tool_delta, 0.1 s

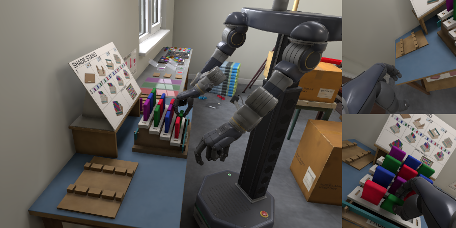R 72 497 932, -15 98 -14, -98 -13 17, 12, tips 15 32 124, 24 60 125, 7 60 125, -10 43 56, -22 42 51. L 154 462 567, 0 100 0, 98 0 18, 58, tips 15 -10 124, 24 -84 126, 7 -83 126, -10 -40 66, -21 -39 60. Base. Camera 644, 2 47 88, 100 -5 0

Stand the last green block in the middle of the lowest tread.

R500500500498500500498t500500500r500500501l500500500 L500500500500500500501t500500500i500500500m500500500r500500500l501500500 B500500500
